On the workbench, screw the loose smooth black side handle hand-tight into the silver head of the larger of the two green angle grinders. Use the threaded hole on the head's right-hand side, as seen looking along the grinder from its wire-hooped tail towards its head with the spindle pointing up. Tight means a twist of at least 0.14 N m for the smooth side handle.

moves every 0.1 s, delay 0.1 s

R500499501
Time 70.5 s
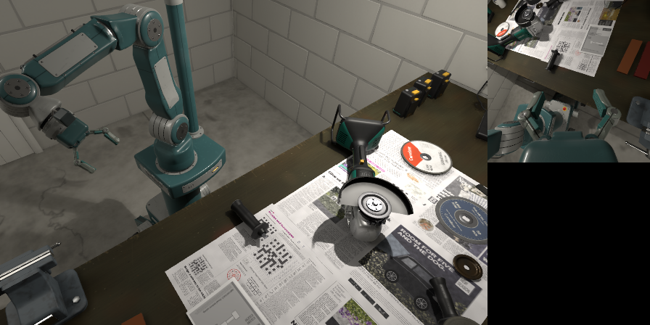C547 R424617363573565479455522413070

B500504500
B500513500
B499526500
B499539500
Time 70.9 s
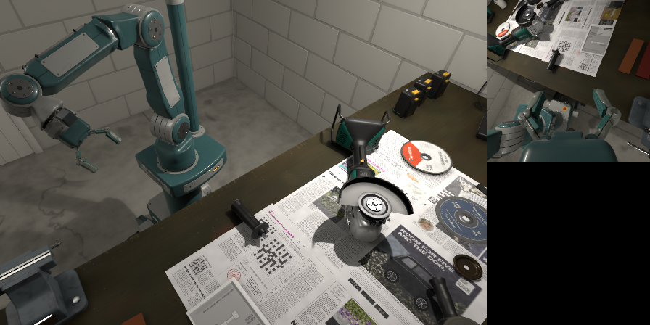C547 R425617365574564479455523413070

R504497504 B499549500
B498556500
B498560500
B498561500
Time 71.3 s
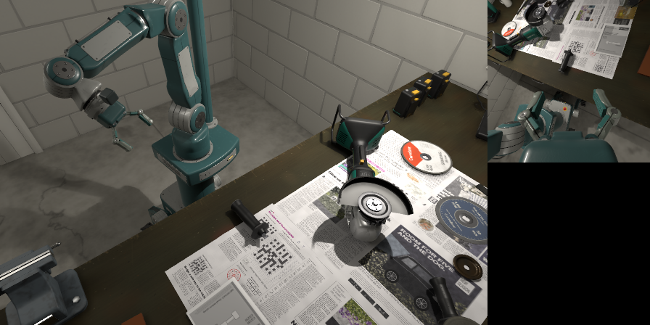C547 R441617383573565479455522413070

B498559500
B498556500
B499550500
B499542500
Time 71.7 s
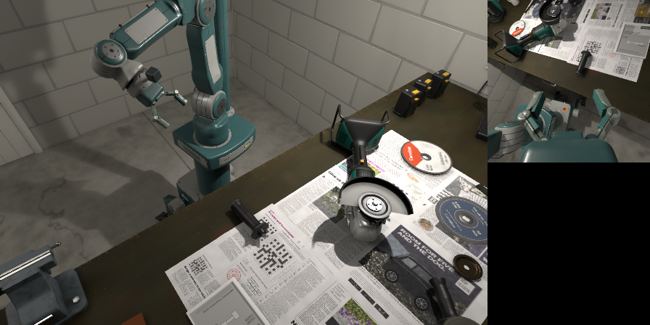C547 R459617402573565479455522413070

B499531500
B500519500
hold
hold
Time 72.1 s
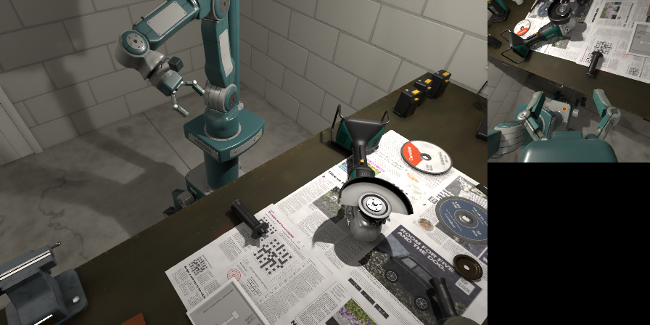C547 R468617411573565478455522413070

hold
hold
hold
hold
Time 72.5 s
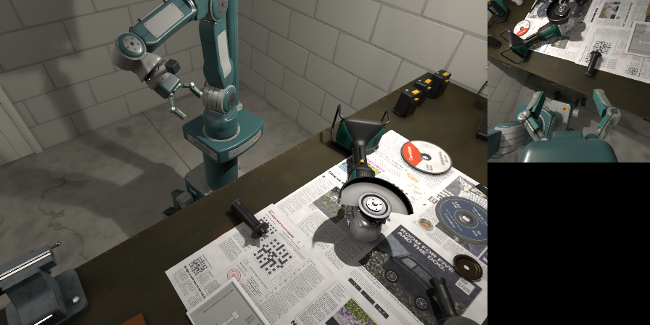C547 R466617410573565479455522413070

hold
hold
hold
R501502499500501500500
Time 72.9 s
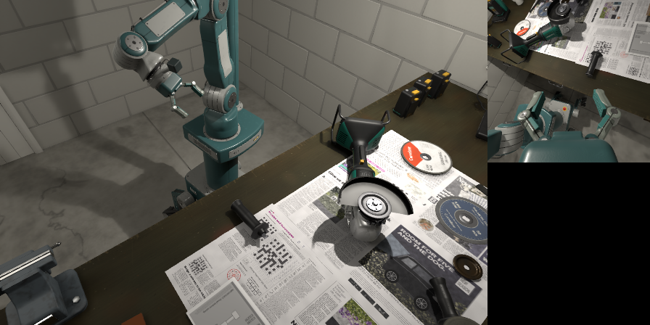C547 R467617410573565479455522413070

R509517493498505502500
R517533487496509503500
R521540485496510503500
R521540484495511504500
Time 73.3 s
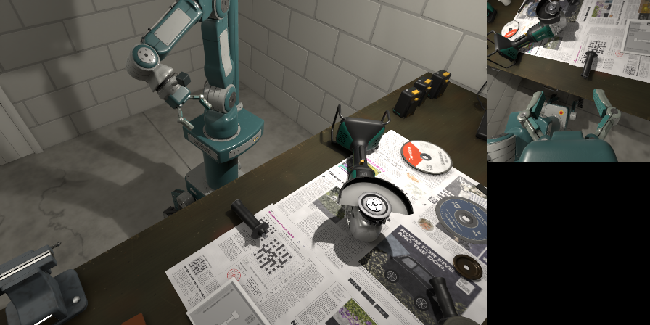C547 R472627406569566470447518417070

R520540484495512504500
R520541484495512504500
R520541484495512504500
R520541484496511504500
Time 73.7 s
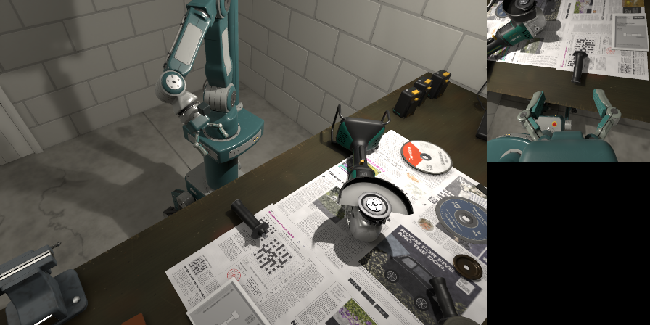C547 R481646399559567454433509426070

R520540484496511504500
R520540484495511503500
R519541483496508503500
R517541482498506502500
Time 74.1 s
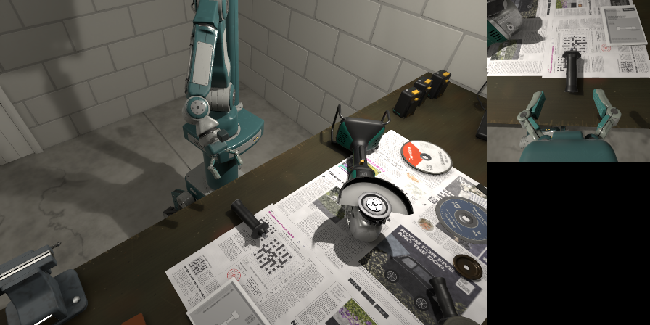C547 R490664392548566442422501437070

R514538482
R511533484
R506519490499501500500
R502505497
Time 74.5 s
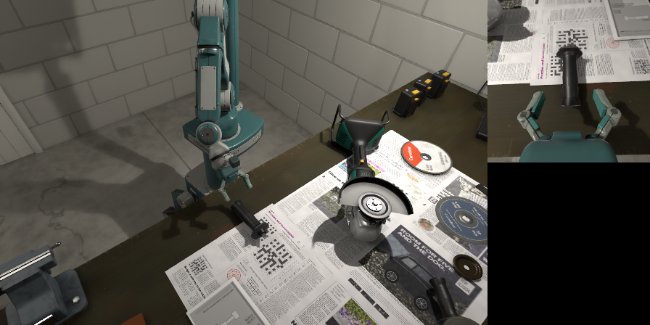C547 R496680385544566440420500440070

hold
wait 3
R500498501
R500497502
hold
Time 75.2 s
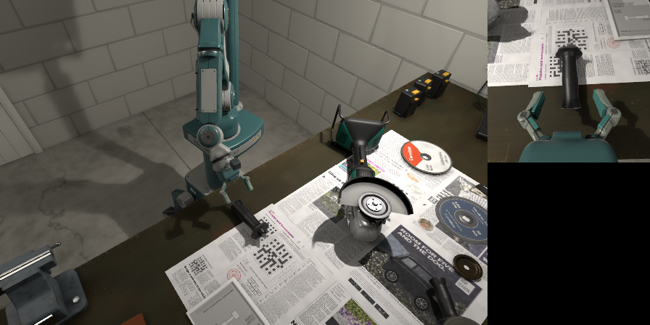C547 R497681384544566439419499441070

hold
hold
R501514497500500500496
R503528493500500500491
R504529492
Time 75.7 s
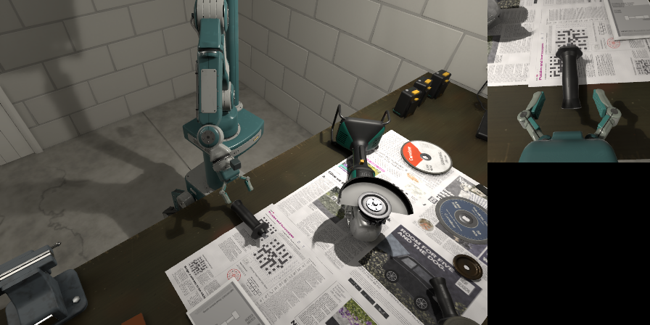C547 R497683384544566439419499441069

R504523493500500500493
R504517494
R503512495
R502506497
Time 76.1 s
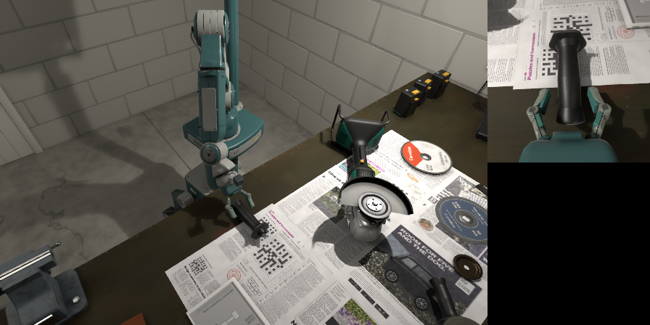C547 R499694381544566439419499441056

hold
hold
R499498501500500500460
R499499501500500500460
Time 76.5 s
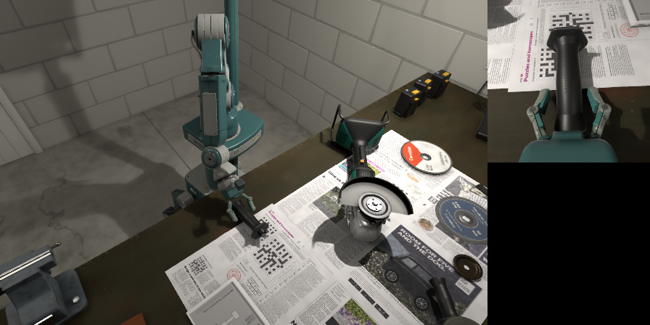C547 R500696380544566439419499441056

R500499501500500500460
R500498501500500500460
R500498501500500500490
R500498501500500500490
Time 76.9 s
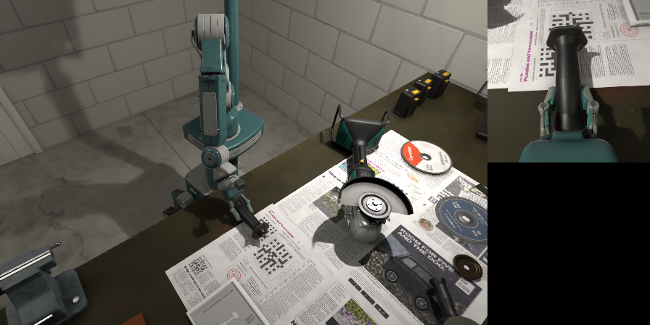C547 R500696380544566440419499441034

R500498501500500500490
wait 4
R511482502497495503500
R523467502494490506500
R527473502492488507500
R526488502491487507500
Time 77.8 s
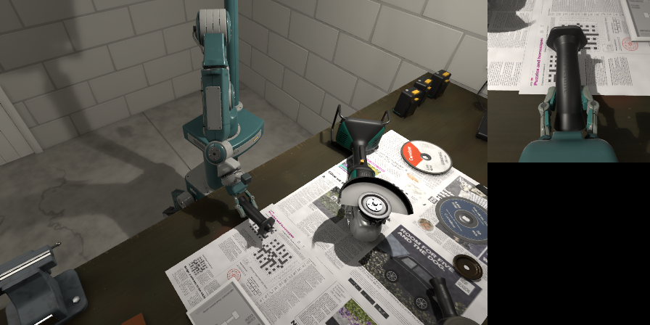C547 R505690380545566440424493435034

R526495502491486507500
R525498503491486507500
R525499503491486507500
R525498502491486507500
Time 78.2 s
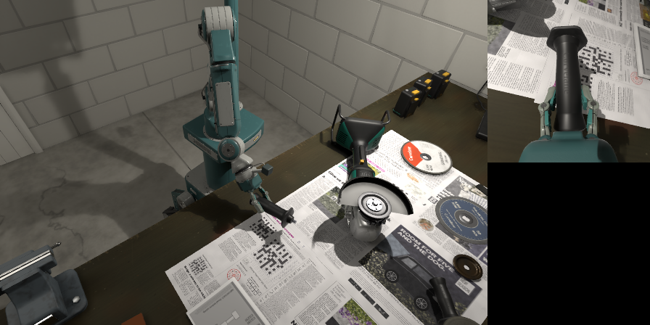C547 R516687381550563441441476423034

R525498502491486507500
R524498502491486507500
R524498502491486507500
R525499502491486507500
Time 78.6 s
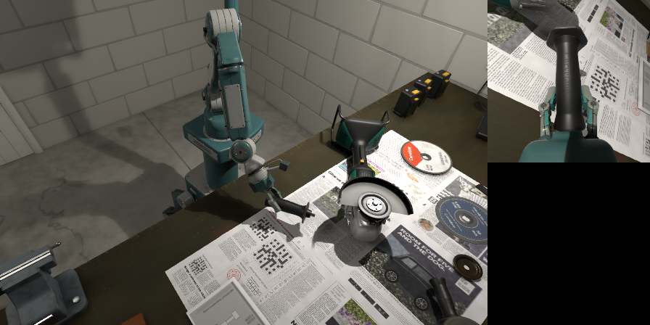C547 R528687382556562444462459417034

R528500501493488506500
R529502499495491505500
R525503498496495503500
R519502498
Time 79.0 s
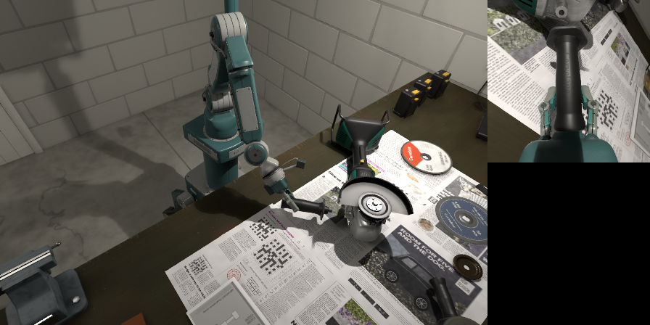C547 R540688382559562448482447417034

R510500499
hold
hold
R499498501
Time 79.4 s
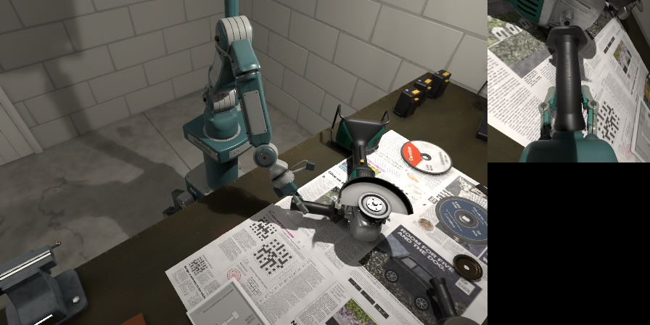C547 R546690381560561448484446418034

hold
R500498500
R501498499499500499500
R502499498
R503499499
R504498500
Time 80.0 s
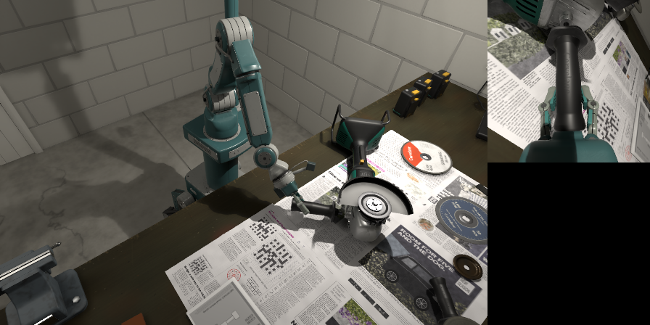C547 R546690380560560448484445418034

R503498500
R502498500
R503498500
R503498500
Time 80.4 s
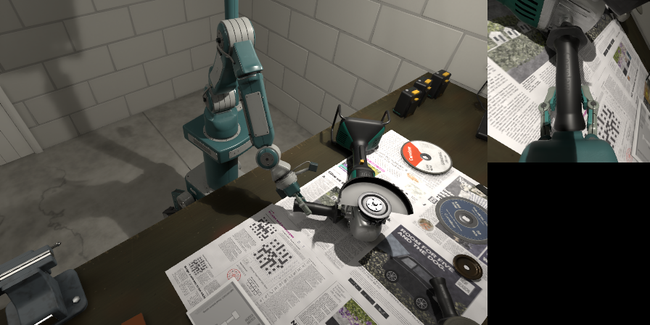C547 R548690380560560448484445418034

R502498500
R502498500
R502498500
R502498500
